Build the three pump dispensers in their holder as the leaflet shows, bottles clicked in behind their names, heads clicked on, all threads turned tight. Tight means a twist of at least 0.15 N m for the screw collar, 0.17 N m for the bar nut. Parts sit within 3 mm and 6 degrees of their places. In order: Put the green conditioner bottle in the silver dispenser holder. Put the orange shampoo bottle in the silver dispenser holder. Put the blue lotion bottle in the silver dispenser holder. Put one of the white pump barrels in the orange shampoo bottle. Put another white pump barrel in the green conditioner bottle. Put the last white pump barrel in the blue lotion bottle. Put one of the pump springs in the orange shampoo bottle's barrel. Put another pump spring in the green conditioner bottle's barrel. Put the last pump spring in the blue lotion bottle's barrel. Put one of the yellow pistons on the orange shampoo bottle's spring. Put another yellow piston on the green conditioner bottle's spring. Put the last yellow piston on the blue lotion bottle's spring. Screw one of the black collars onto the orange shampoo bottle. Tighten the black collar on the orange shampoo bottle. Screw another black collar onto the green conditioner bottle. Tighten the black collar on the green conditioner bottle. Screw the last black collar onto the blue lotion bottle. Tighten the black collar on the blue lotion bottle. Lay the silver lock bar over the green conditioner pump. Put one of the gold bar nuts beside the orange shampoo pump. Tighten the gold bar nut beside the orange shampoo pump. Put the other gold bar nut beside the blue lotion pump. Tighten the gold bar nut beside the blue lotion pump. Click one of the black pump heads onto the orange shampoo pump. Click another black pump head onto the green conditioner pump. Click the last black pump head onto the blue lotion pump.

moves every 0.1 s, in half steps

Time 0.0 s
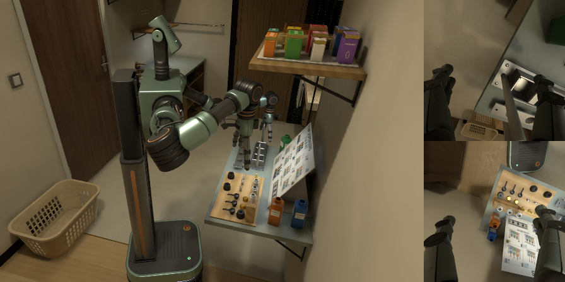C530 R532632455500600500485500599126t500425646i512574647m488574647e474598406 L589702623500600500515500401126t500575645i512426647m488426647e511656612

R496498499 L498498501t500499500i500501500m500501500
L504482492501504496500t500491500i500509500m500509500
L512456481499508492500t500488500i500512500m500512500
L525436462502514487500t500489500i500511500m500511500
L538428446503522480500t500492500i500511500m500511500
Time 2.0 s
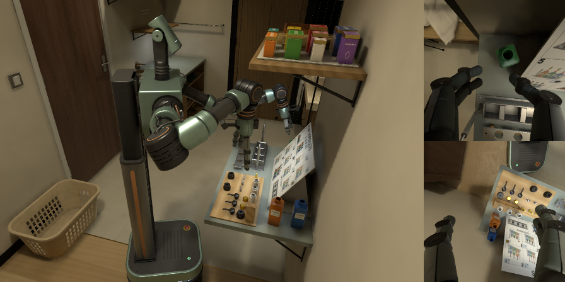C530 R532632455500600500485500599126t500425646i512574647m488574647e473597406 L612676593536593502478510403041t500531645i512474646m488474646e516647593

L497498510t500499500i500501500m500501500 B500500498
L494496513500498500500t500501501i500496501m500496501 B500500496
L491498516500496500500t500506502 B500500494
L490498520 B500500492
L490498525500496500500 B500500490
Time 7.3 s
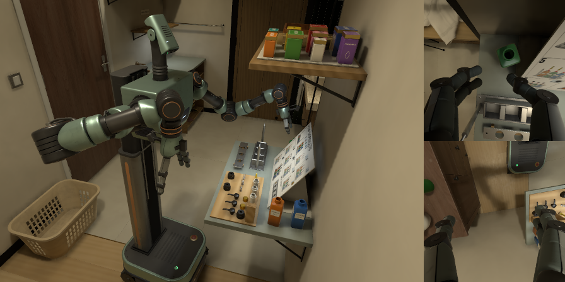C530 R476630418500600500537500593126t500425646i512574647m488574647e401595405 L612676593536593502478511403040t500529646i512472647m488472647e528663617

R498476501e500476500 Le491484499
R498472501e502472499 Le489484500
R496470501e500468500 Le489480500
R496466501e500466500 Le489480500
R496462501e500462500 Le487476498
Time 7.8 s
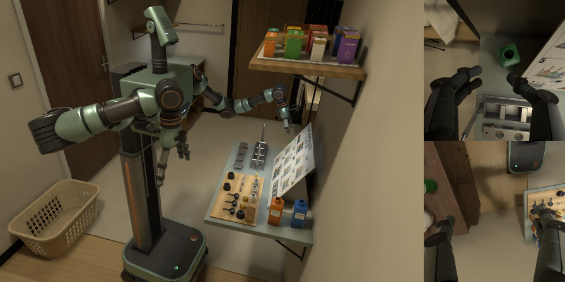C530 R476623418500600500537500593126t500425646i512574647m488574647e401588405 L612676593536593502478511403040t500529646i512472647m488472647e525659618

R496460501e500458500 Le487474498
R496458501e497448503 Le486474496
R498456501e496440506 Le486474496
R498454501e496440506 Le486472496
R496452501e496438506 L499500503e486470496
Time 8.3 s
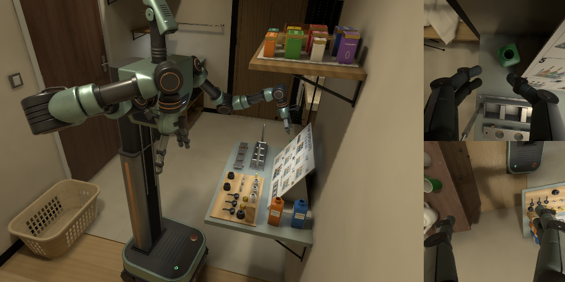C530 R476610418500600500537500593126t500425646i512574647m488574647e400574406 L612676593536593502478511403040t500529646i512472647m488472647e522651617

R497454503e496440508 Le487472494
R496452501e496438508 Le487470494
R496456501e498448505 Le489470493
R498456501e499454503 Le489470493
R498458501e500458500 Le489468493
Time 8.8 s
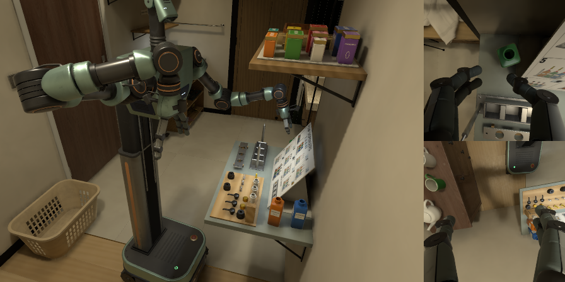C530 R476598418500600500537500593126t500425646i512574647m488574647e399560408 L612676593536593502478511403040t500529646i512472647m488472647e518644616

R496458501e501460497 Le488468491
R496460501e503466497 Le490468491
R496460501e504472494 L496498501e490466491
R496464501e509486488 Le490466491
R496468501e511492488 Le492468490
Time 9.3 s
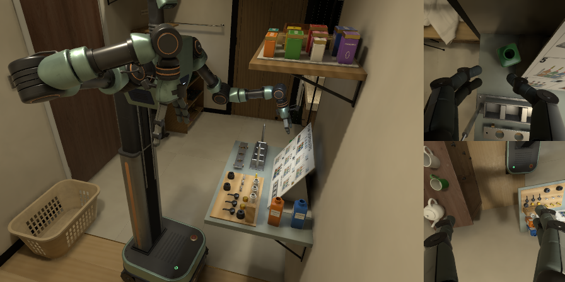C530 R476588418500600500537500593126t500425646i512574647m488574647e400553406 L612676593536593502478511403040t500529646i512472647m488472647e515635614

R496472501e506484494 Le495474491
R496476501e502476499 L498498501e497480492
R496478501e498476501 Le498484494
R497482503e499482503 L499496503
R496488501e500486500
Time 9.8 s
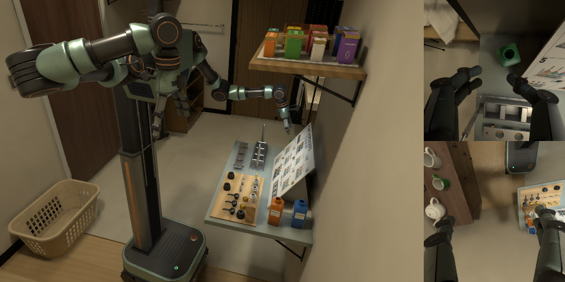C530 R476583418500600500537500593126t500425646i512574647m488574647e401549405 L612676593536593502478511403040t500529646i512472647m488472647e514630613

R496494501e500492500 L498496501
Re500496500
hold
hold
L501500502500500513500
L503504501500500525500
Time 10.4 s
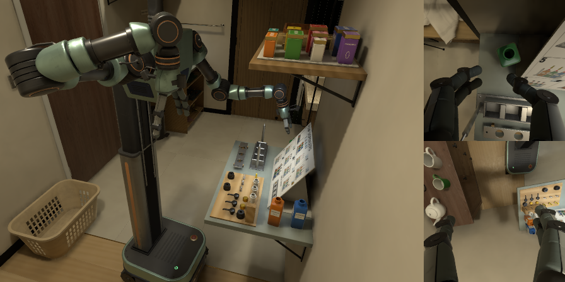C530 R476583418500600500537500593126t500425646i512574647m488574647e401548405 L612676593533594502478510403040t500529646i512472647m488472647e516629612

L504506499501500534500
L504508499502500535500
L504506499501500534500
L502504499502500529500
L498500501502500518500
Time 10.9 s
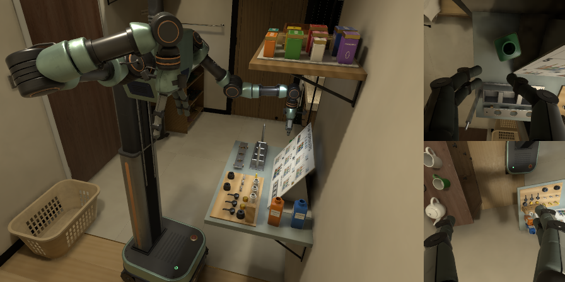C530 R476583418500600500537500593126t500425646i512574647m488574647e401548405 L613679593504600503476504403040t500529646i512472647m488472647e531619601

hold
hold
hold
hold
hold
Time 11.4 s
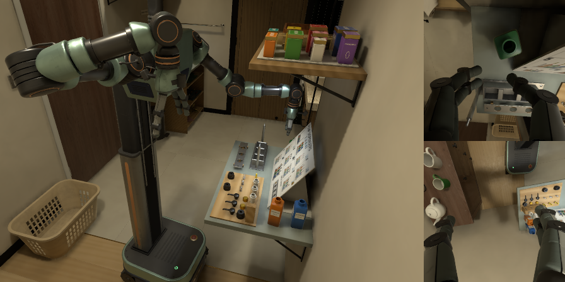C530 R476583418500600500537500593126t500425646i512574647m488574647e401549405 L612679593501600504475504403040t500529646i512472647m488472647e533617600

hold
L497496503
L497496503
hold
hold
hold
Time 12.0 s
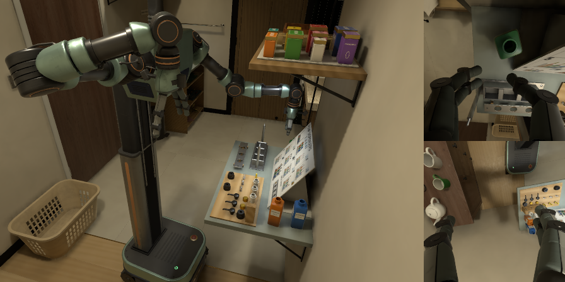C530 R476583418500600500537500593126t500425646i512574647m488574647e401548405 L612679593501600504475504403040t500529646i512472647m488472647e532618600

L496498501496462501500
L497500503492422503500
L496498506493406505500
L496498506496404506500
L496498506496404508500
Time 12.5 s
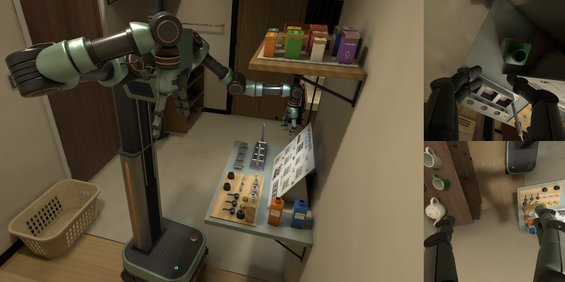C530 R476583418500600500537500593126t500425646i512574647m488574647e401548405 L612679593497600499535500406040t500529646i512472647m488472647e534616601

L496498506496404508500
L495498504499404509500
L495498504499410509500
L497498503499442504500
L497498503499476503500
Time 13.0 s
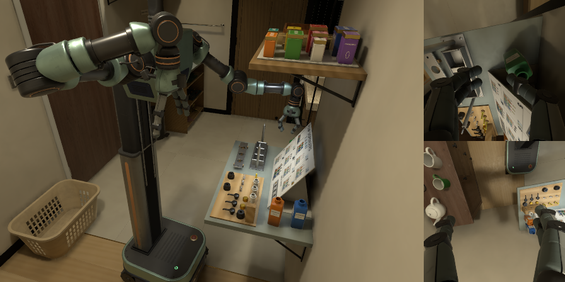C530 R476583418500600500537500593126t500425646i512574647m488574647e401548405 L611679594493600493590503457040t500529646i512472647m488472647e536613602

hold
hold
B501501499
B507504492
B517510481
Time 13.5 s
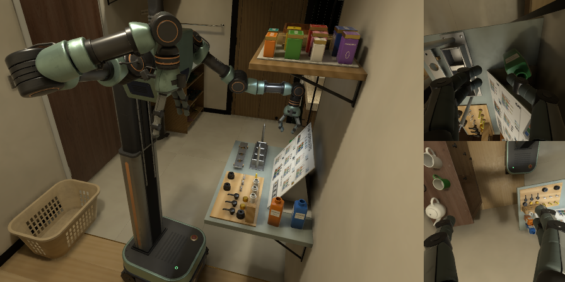C530 R476583418500600500537500593126t500425646i512574647m488574647e401548406 L612679593493600493591503458040t500529646i512472647m488472647e537613601

B524514474
B520512479
hold
hold
hold
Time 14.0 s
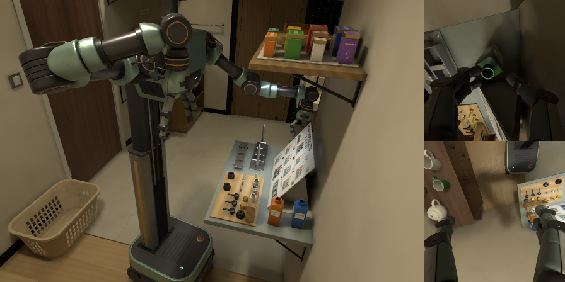C530 R481583418499600500543500591126t500425646i512574647m488574647e403549409 L626681585491599493588505453040t500529646i512472647m488472647e549613597

hold
hold
hold
hold
hold
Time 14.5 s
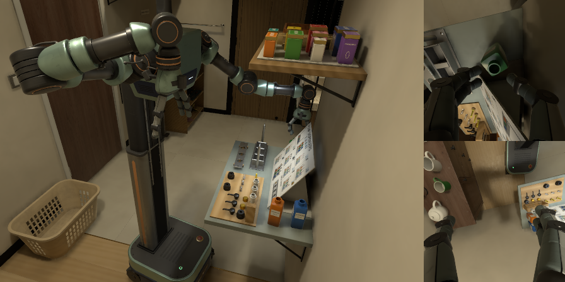C530 R477583417500600500542500591126t500425646i512574647m488574647e402548409 L623679584492599493588504453040t500529646i512472647m488472647e549613596

hold
hold
R488498502 L491512503
L490530501501500497500
L494538500
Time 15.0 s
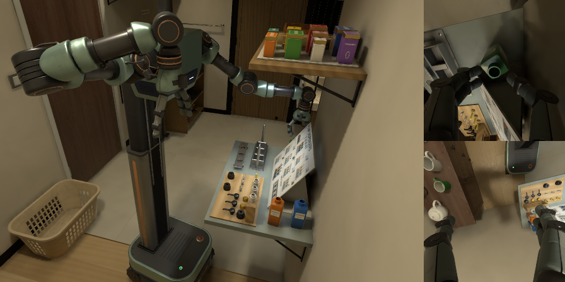C530 R477583417500600500542500591126t500425646i512574647m488574647e402549409 L622682585493600494588503453040t500529646i512472647m488472647e548614596

L497530499
L498516501
hold
hold
hold
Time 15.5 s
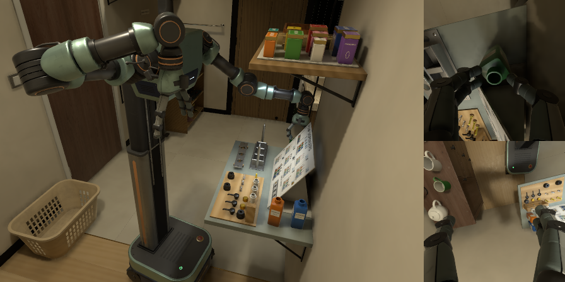C530 R478583417500600500542500591126t500425646i512574647m488574647e402549409 L622687585493600494588503453040t500529646i512472647m488472647e548614596

hold
hold
L504498501
L506498500
hold
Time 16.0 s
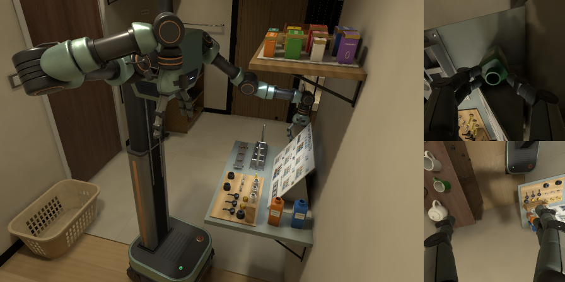C530 R478583417500600500542500591126t500425646i512574647m488574647e402549409 L623687584493600494588503453040t500529646i512472647m488472647e549613595

hold
hold
hold
Lt500496500i500504500m500504500
Lt500495500i500505500m500505500
Lt500495500i500505500m500505500
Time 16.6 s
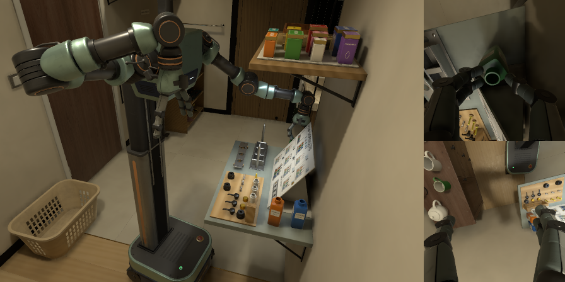C530 R478583417500600500542500591126t500425646i512574647m488574647e402549409 L623687584493600494588503453033t500525646i512475647m488475647e549613595

Lt500495500i500505500m500505500
Lt500495500i500505500m500505500
Lt500495500i500505500m500505500
Lt500495500i500505500m500505500
Lt500495500i500505500m500505500
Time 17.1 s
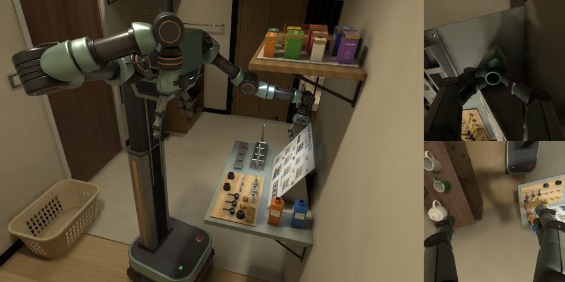C530 R478583417500600500542500591126t500425646i512574647m488574647e402549409 L623687584493600494588503453021t500519646i512481647m488481647e549613595

Lt500499500i500501500m500501500
Lt500488495i500509496m500509496
L498498501t500477488i500518492m500518492
Lt500470483i500524489m500524489
L496494501
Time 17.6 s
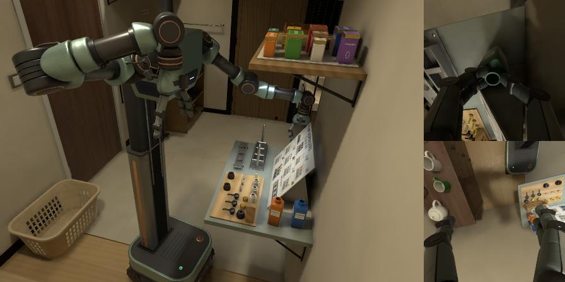C530 R478583417500600500542500591126t500425646i512574647m488574647e402549409 L623687584493600494588503453016t500516644i512483646m488483646e549613595

L489474510
L475454519t500472485m500524489
L454448531500504500500
L435454538498510501500
L420460537498520501500
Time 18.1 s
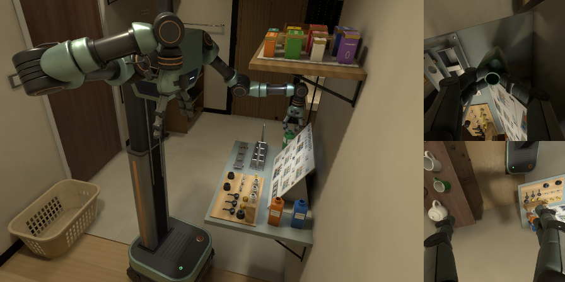C530 R478583417500600500542500591126t500425646i512574647m488574647e402549409 L613676591493600494586503449016t500516644i512484646m488483646e540620607

L410466527500526500500
L403474513500530500500
L401482497499532503500
L399492483499532503500
L403498472498530501500
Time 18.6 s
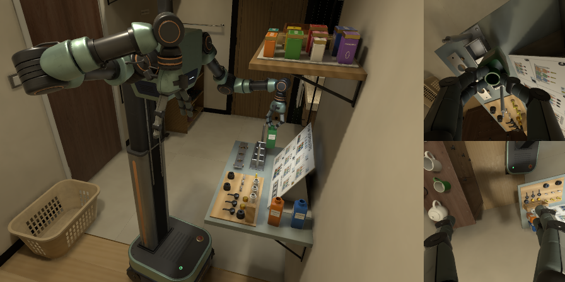C530 R478583417500600500542500591126t500425646i512574647m488574647e402549409 L588672591492600497568503427016t500516644i512484646m488483646e523625626

L415502470498524501500
L431504471501516502500
L457504481
hold
L498498501498500501500
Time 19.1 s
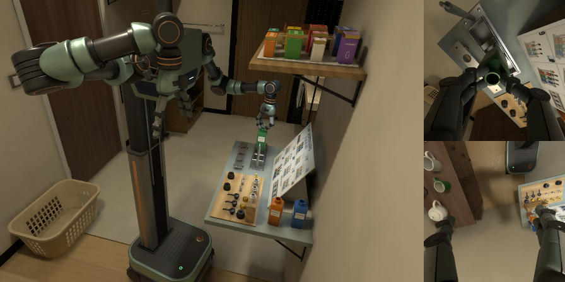C530 R477583417500600500542500591126t500425646i512574647m488574647e402549409 L576673586491600498561503421016t500516644i512484646m488483646e514628628

hold
hold
L499512503502498499500
L497524503506496500500
L497530503
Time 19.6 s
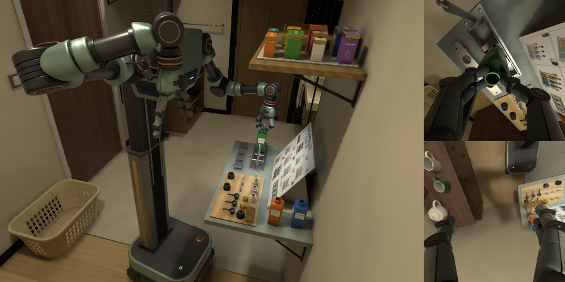C530 R478583417500600500542500591126t500425646i512574647m488574647e402549409 L576675586491600499562505422016t500516644i512484646m488483646e513629627

L498526501
L498526501
L498526501
L499526503501500497500
L499528503
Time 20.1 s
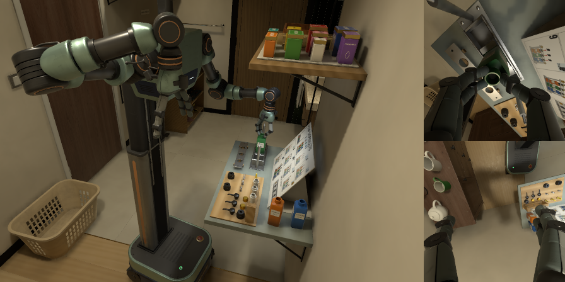C530 R478583417500600500542500591126t500425646i512574647m488574647e402549409 L576683586492600500562505422016t500516644i512484646m488483646e511632624

L498528501
L498526501
L499528503
L497538503
hold
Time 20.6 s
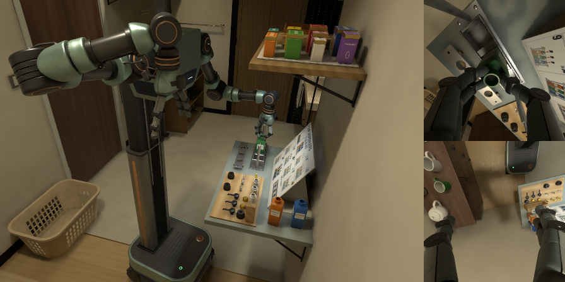C530 R476583417500600500542500591126t500425646i512574647m488574647e402549409 L576686586493600501562505422015t500515643i512483645m488482646e510633621

hold
L497520503
L497508503
L497496503
L497488503
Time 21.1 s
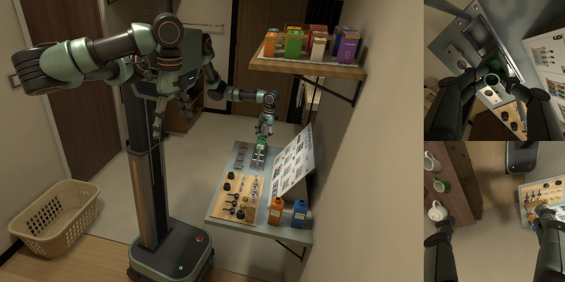C530 R478583417500600500542500591126t500425646i512574647m488574647e402549409 L576686586492600501562505422015t500515643i512484645m488482646e510633622

L497488503
hold
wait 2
Lt500478489i500517493m500518493
Lt500492497i500506498m500506498
Lt500501500i500499500m500499500
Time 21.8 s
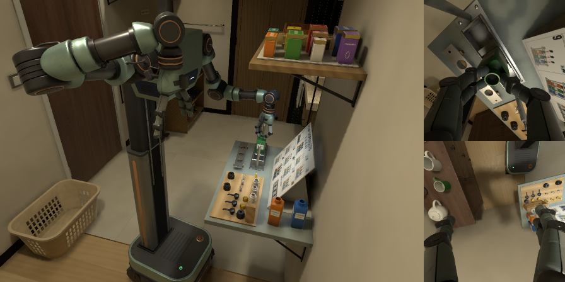C530 R478583417500600500542500591126t500425646i512574647m488574647e402549409 L576686586492600500562505422016t500516644i512484646m488482646e510632623

Lt500502500i500498500m500498500
Lt500503500i500497500m500497500
Lt500503499i500496499m500497499
Lt500509500i500491500m500492500
Lm500493500
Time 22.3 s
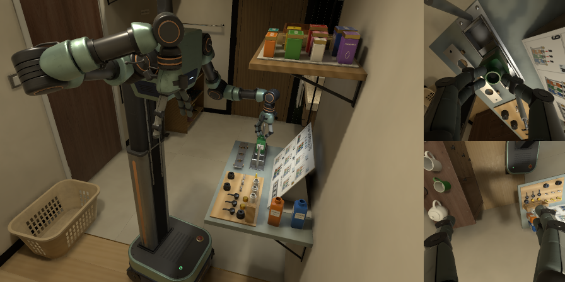C530 R477583417500600500542500591126t500425646i512574647m488574647e402549409 L576685586492600500562505422025t500520644i512480646m488478646e510632623

Lt500507501m500495500
hold
L498494501
L499470496
L500442489
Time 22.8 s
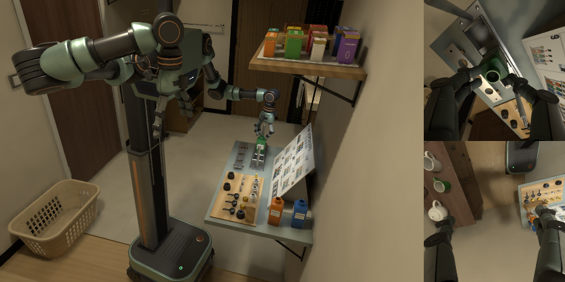C530 R478583417500600500542500591126t500425646i512574647m488574647e402549409 L576683586492600500563505422039t500529645i512473646m488472646e511632623

L506434470499504498500
L512444449499508496500
L517460422498516488500
L522476405497520480500
L524488398498524482500
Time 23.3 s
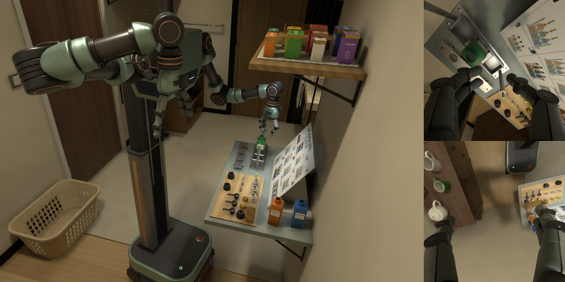C530 R478583417500600500542500591126t500425646i512574647m488574647e402549409 L579671573498600499556501417040t500529645i512472646m488472646e514637608

L524494398499524490500
L524498400502524499500
L527500397504524505500
L528498399505524509500
L527498402507522508500
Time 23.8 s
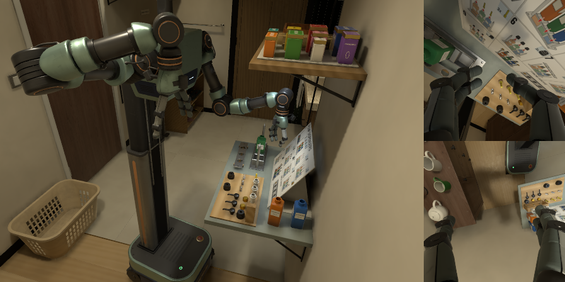C530 R477583417500600500542500591126t500425646i512574647m488574647e402549409 L587670543500600501535501406040t500529645i512472646m488472646e519636575

L521498414505520502500
L515498433502516499500
L507498466
hold
L499500504
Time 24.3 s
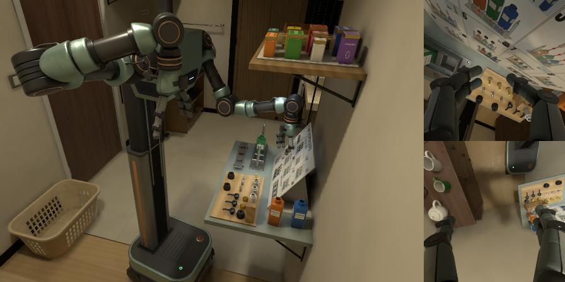C530 R477583417500600500542500591126t500425646i512574647m488574647e402549409 L591670528499600504524504403040t500529645i512472646m488472646e523630561

hold
B500499500
B500493501
B499481502
B497466503
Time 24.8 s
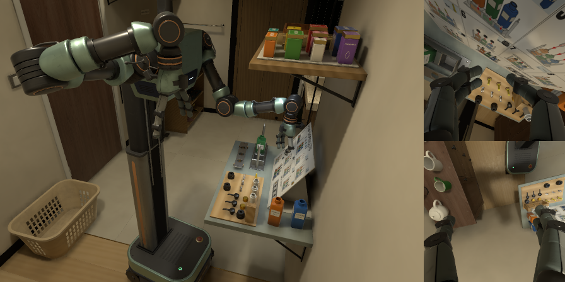C530 R477582416500600500542500591126t500425646i512574647m488574647e401549406 L590670527499600503525503403040t500529645i512472646m488472646e521630559

B496454504
B495444505
B495438505
B495437505
L501498504500502500500 B495437505
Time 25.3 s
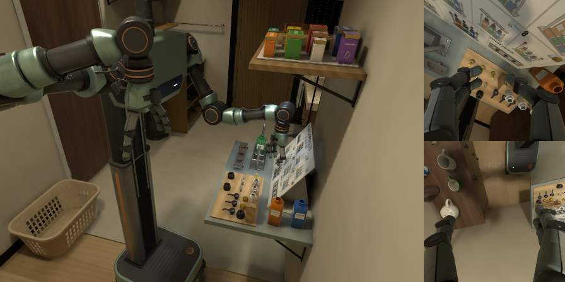C530 R464583389500600500541500591126t500425646i512574647m488574647e389549380 L575670503499600504526504404040t500529645i512472646m488472646e506630535

B495441506
B496452505
L501500508 B497462503
B498474502
B499487501
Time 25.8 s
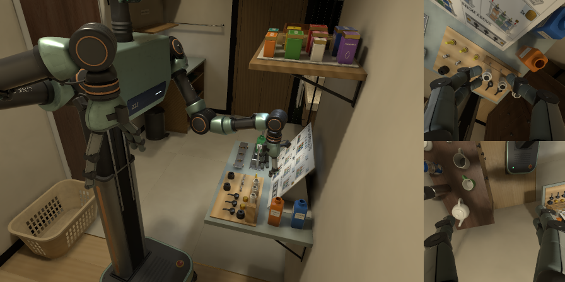C530 R454583368500600501539499592126t500425646i512574647m488574647e379548359 L564670484499600504527504404040t500529645i512472646m488472646e495630515

hold
hold
hold
hold
hold
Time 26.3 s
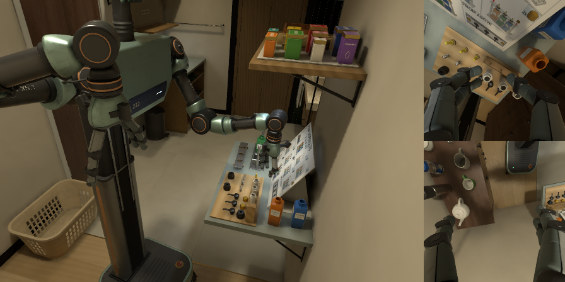C530 R455583370500600500539500592126t500425646i512574647m488574647e380549358 L565670485499600503527503404040t500529645i512472646m488472646e494630515

hold
hold
hold
hold
hold
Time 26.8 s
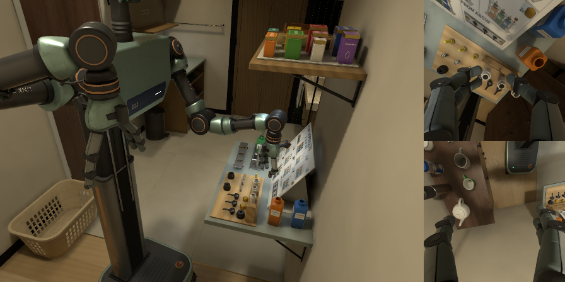C530 R454583368500600500539500592126t500425646i512574647m488574647e379549358 L564670484499600504527504404040t500529645i512472646m488472646e494630514

L509504478
L520508448
L529512426
L532514423
L534516422
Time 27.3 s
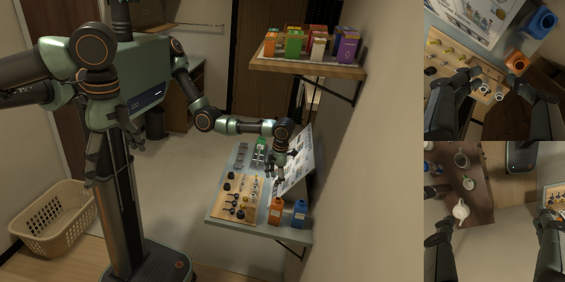C530 R454583368500600500539500592126t500425646i512574647m488574647e379549358 L570673470499600504527504404040t500529645i512472646m488472646e501622506

L531518432
L522524448
L513528466
L505520483
hold
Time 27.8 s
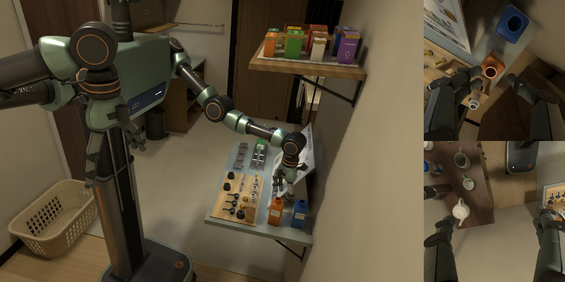C530 R455583369500600500539500592126t500425646i512574647m488574647e379549358 L575679458499600504527504404040t500529645i512472646m488472646e511607499

L497500503
hold
hold
hold
hold
L498496505
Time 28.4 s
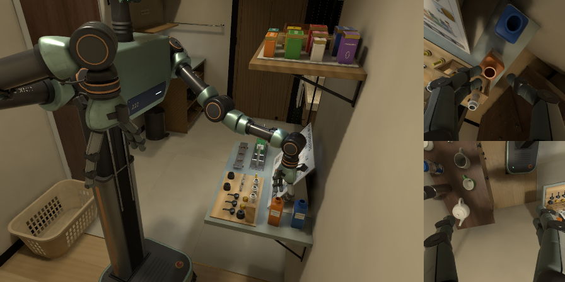C530 R454583369500600500539500592126t500425646i512574647m488574647e379549358 L576679457499600503527504404040t500529645i512472646m488472646e510607499

hold
L498498505
hold
hold
L490508508
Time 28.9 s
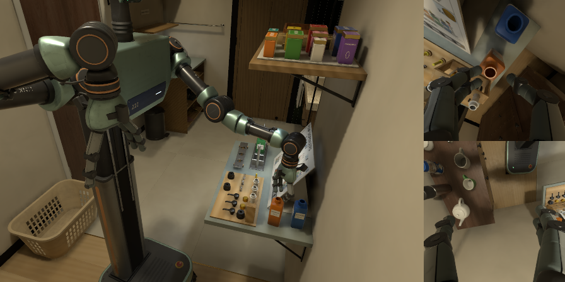C530 R454583369500600500539500592126t500425646i512574647m488574647e379549358 L575679458499600503527504404040t500529645i512472646m488472646e510608499

L485520512
L487528511
L494524506
L498522505
L498520505
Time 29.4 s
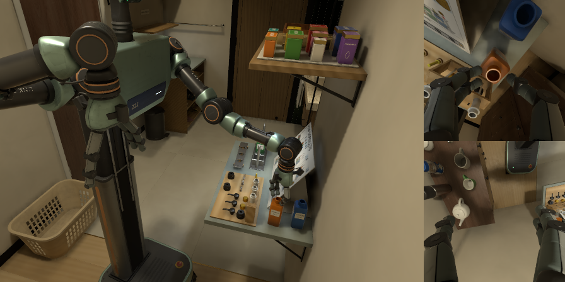C530 R454583369500600500539500592126t500425646i512574647m488574647e379549358 L573686459499600504527504404040t500529645i512472646m488472646e509610500

L499512504
L497504503
hold
hold
hold
Lt500497500i500504500m500504500
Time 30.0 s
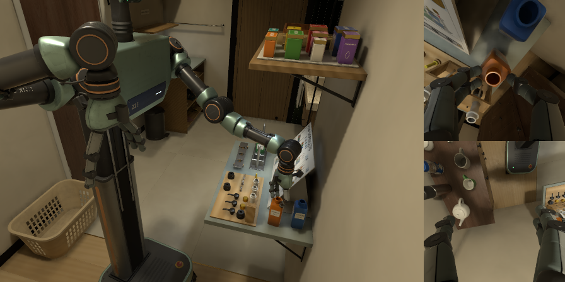C530 R454583369500600500539500592126t500425646i512574647m488574647e379549358 L574688459499600503527504404040t500529645i512472646m488472646e510609500

Lt500496500m500505500
Lt500496500i500504500
Lt500501500i500504500m500505500
Li500504500m500505500
Li500504500m500505500
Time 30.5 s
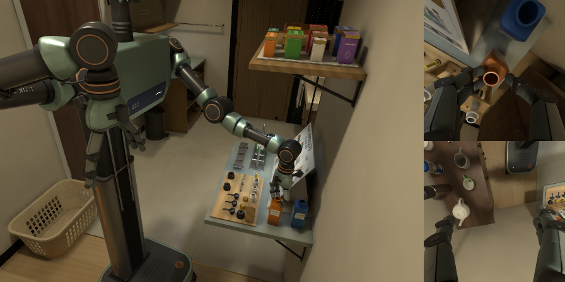C530 R454583369500600500539500592126t500425646i512574647m488574647e379549358 L574688459499600503527504404032t500527645i512478646m488478646e510609500

Li500504500m500505500
Li500504500m500505500
Li500504500m500505500
Li500504500m500499500
Li500504500m500498500
